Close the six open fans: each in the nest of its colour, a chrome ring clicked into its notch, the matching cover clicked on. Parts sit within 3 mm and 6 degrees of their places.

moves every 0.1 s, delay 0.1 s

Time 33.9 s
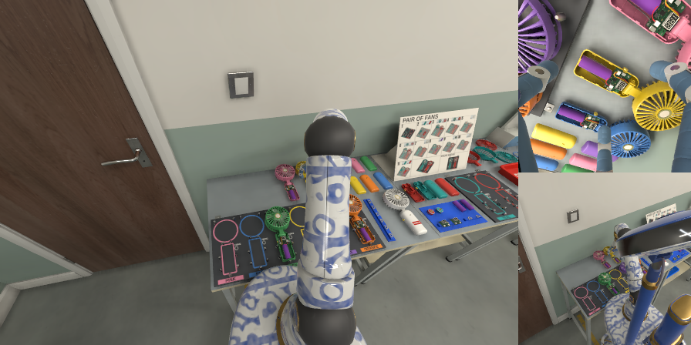C547 R556666394500600499479501598106t500439647i553530647m447530647e533562322

R457501530
R457501530
R460502527501500500500
R465503523
R477506515
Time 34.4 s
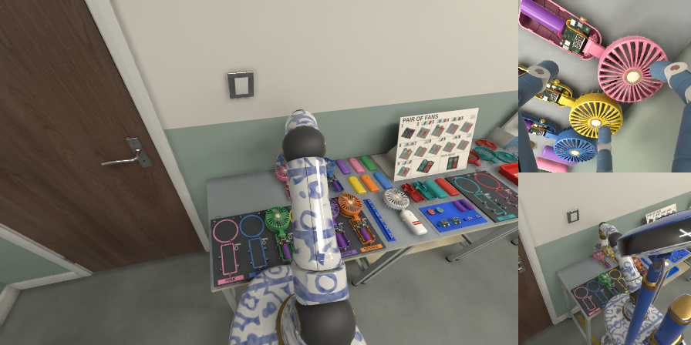C547 R534666410501600499479501598106t500439647i553530647m447530647e524572330

R487508508
R495506502
hold
hold
hold
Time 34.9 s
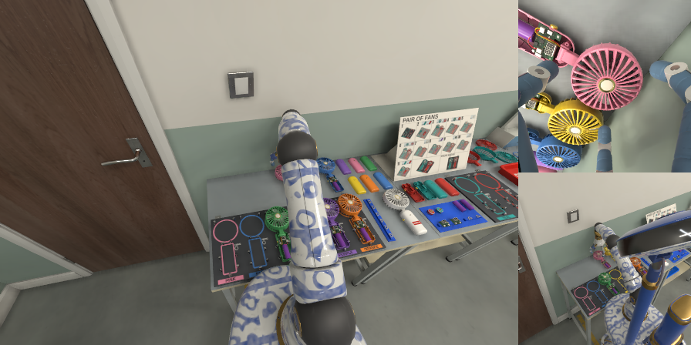C547 R528668414500600499479501598106t500439647i553530647m447530647e521578334

hold
R500505499
R500510500
R500514500
R500514499
R500513498
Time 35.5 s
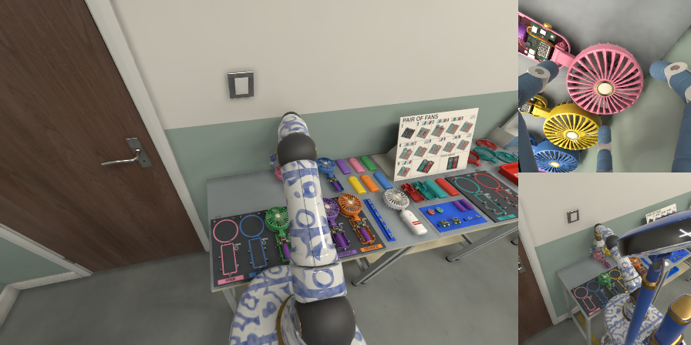C547 R528672415500600499479501598106t500439647i553530647m447530647e521580335

R500510497501500500500
R501505497
hold
hold
Rt500504500i498499500m502499500
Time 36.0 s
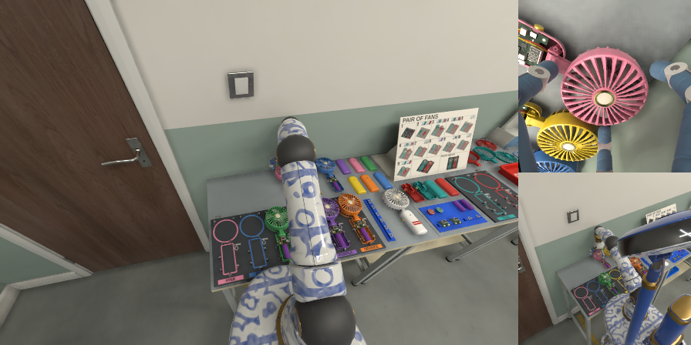C547 R528676415500600500479500598106t500439647i553530647m447530647e521582336

Rt500506500i496498500m504498500
hold
Ri496498500m504498500
Ri496497500m504498500
Rt500501500i496497500m504498500
Rt500502500i496497500m504497500
R500501497t500503500i500501500m501500500
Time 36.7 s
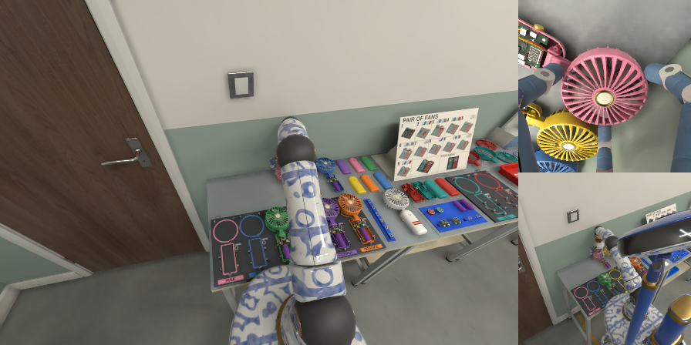C547 R528676415500600500479500598093t500444646i547527647m453527647e521582336

Ri495498500m505497500
Rt500509500i486492499m514492499
Rt500516499i477487497m522487497
Rt500517498i477486496m523487496
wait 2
R500493498
R500484497
R498471494
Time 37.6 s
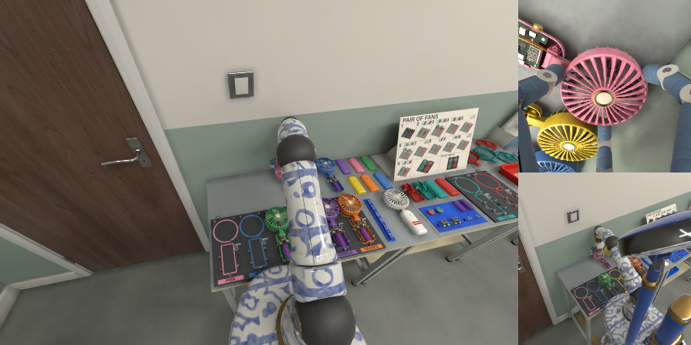C547 R528675415500600500479500598090t500446646i545526647m455526647e521581335

R494462489
R482467478
R471478466
R465490459
R464497456e478484481
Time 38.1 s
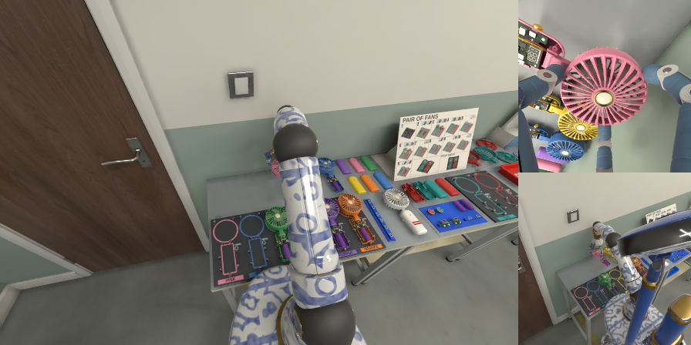C547 R522661409500600501479500598090t500446646i545526647m455526647e517567326

R464500456499501501500e479488482
R463500456
R463500457
R463500457
R463500456
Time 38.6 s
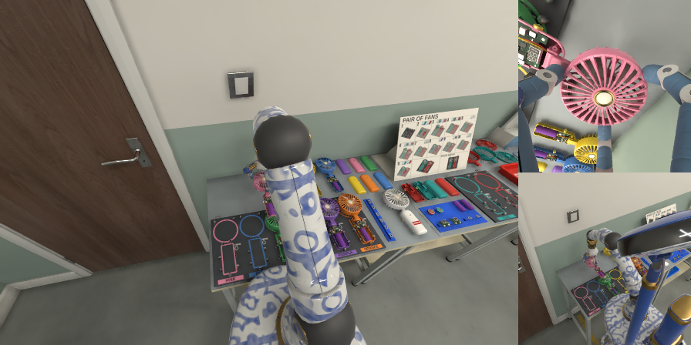C547 R503659386500600501480499598090t500446646i545526647m455526647e508554309

R463500456
R463500456
R463500456500500501500
R462500456
R463501457
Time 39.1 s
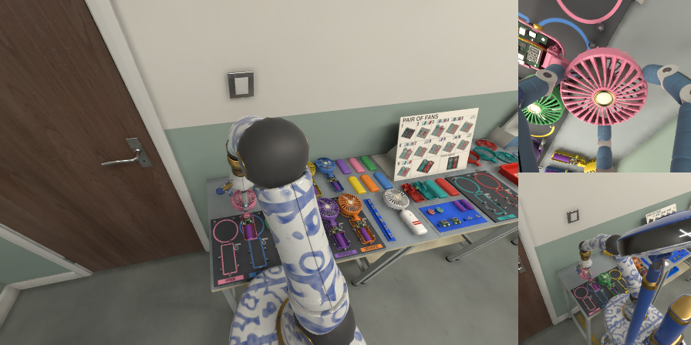C547 R482659362500600501480499598090t500446646i545526647m455526647e504546293

R465506460
R471512466
R483516479
R494517490
R499510497
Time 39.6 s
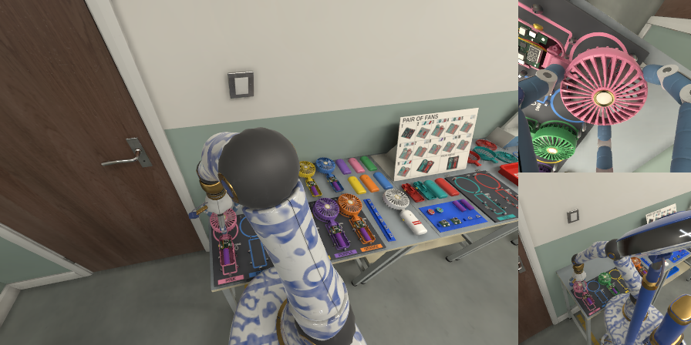C547 R465664341500600501480499598090t500446646i545526647m455526647e499545286

R500503499
R501500499
hold
R501501498
R504504497499499500500
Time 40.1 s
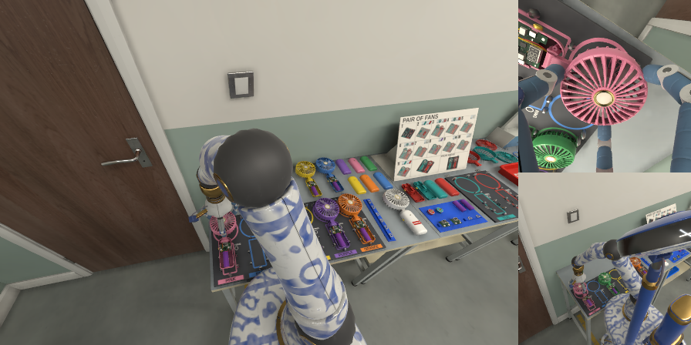C547 R464666341500600500479500598090t500446646i545526647m455526647e497546287

R506508495
R505513496
R503516497
R501514498
R501510498t500513499i484490498m517491498
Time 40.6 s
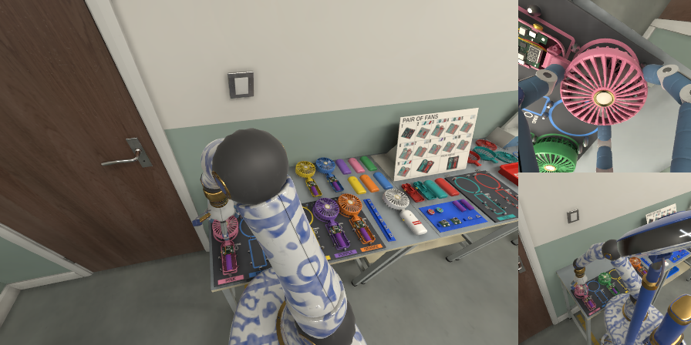C547 R466672340500600500479500598090t500446646i545526647m455526647e496547289

R501506498t500504500i494497500m506497500
Rt500499500i501500500m500501500
Rt500499500i501500500m499501500
Rt500498500i501500500m498501500
Rt500498500i501501500m497501500
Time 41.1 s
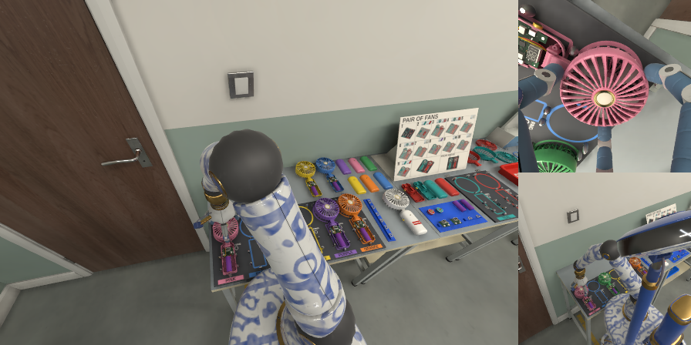C547 R466674340500600499479501598093t500444646i548527647m454527646e495549291

Rt500495500i505503500m494503500
Rt500496500i505503500
Rt500498500i504502500
Ri501501500m499501500
R500500499
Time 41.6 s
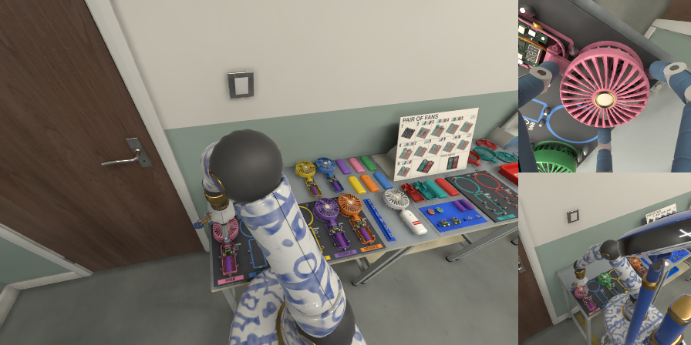C547 R466674340500600499479501598104t500440646i552530647m448530646e495549291

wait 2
R501493499
R503485501
R514481510
R526482520t500498500i501501500m499501500
R535488528
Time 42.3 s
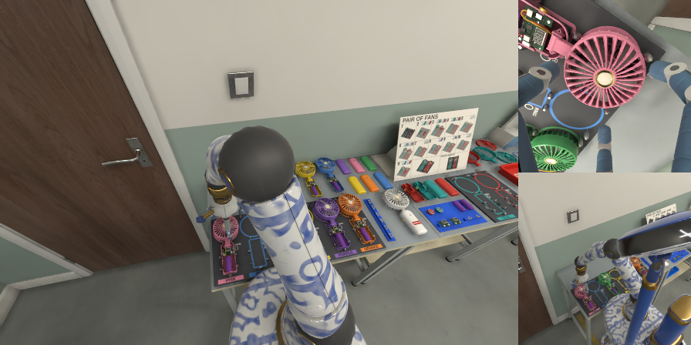C547 R470668343500600500479500598104t500440646i552530647m448530646e499546289

R540495533500500499500e504510525
R543500535
R543501535
R543500534m499500500
R543500534
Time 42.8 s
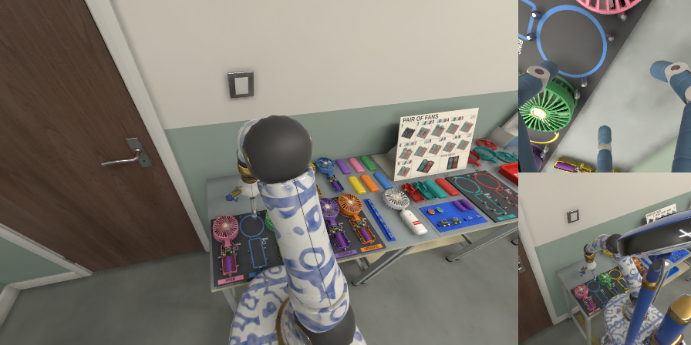C547 R492666362500600499478501598106t500438646i553531647m448530646e505547297

R543500535
R543501535
R543501535
R543500534
R543500534501500499500
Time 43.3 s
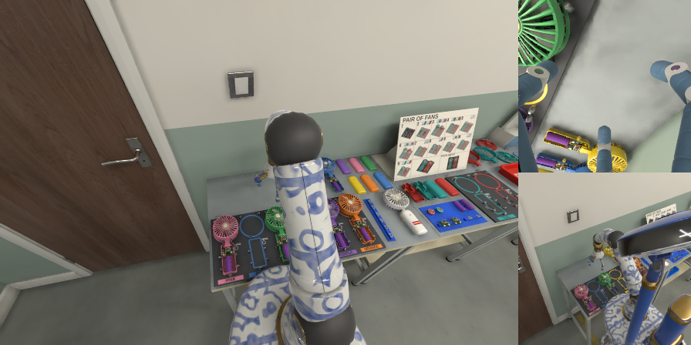C547 R515666382499600499479501598107t500438646i553531647m447530646e513554311

R542500534
R542500535
R543500535
R542500534
R541501533
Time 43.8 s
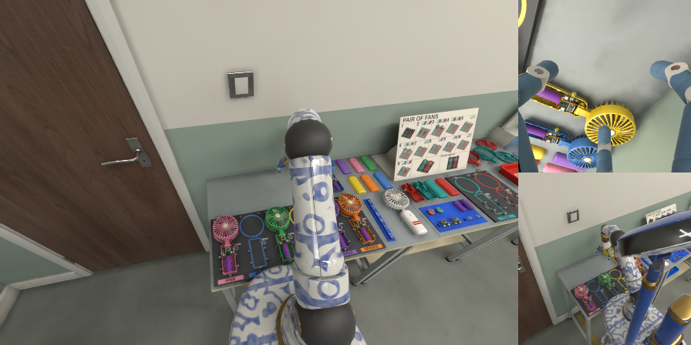C547 R538666402500600499479501598107t500438646i553531647m447530646e524565325

R539502531
R536503528501501499500
R524506518
R513509508
R505506501
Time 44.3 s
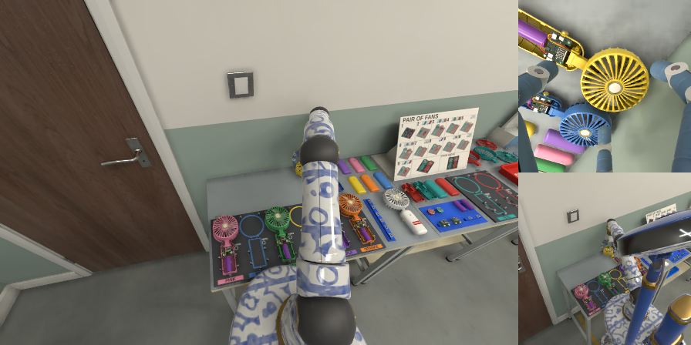C547 R555668417500600499479501598107t500438646i553531647m447530646e536583336

hold
hold
R497504500
R495508503
R495512503
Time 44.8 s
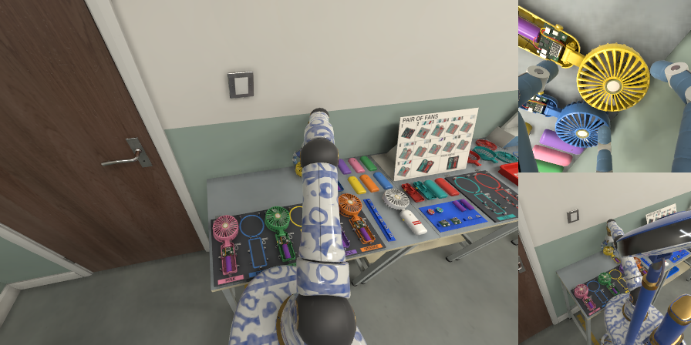C547 R556669419500600500479500598107t500438646i553531647m447530646e537587338

R496515501
R498514499
R499512496
R500506496
hold
